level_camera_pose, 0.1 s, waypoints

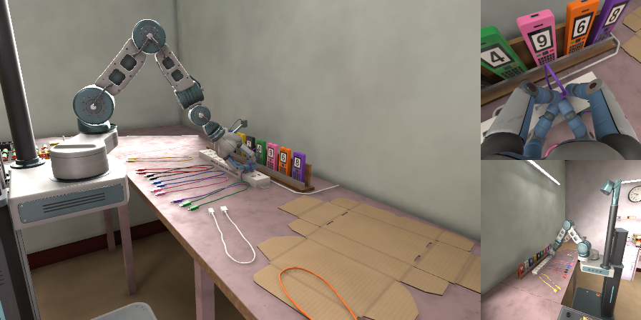R 33 370 1101, 66 74 8, -43 47 -77, 0, tips 0 -10 149, 24 0 158, 0 4 149, -10 0 152. Base. Camera 416, 0 30 95, 100 -1 0
R508592525566574508457547423000t500500500i500500500m500500500r500500500 B500500500

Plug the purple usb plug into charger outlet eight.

R507596526565576507455545423000t500521486i448500455m500468468r538500464
